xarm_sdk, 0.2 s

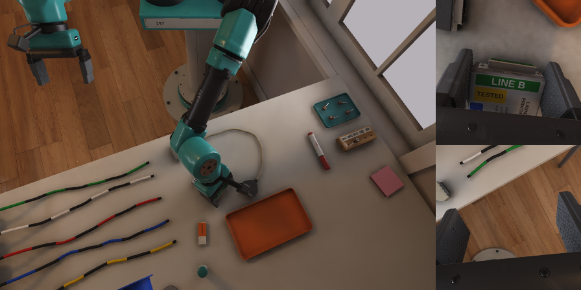R 605 -321 278, 62 2 -78, 3 -100 -1, 94. L 833 51 21, 26 31 -92, 76 -65 0, 70. Camera 996 6 821, -36 5 -93, 3 100 4
right.set_servo_cartesian([604.5, -320.7, 278.0, -179.2, -38.5, 1.1])
right.set_gripper_position(850)
left.set_servo_cartesian([833.3, 50.7, 21.0, -179.8, -23.8, 49.4])
left.set_gripper_position(630)

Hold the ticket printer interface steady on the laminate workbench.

left.set_servo_cartesian([828.5, 51.0, 21.0, -179.8, -23.8, 57.9])
left.set_gripper_position(542)
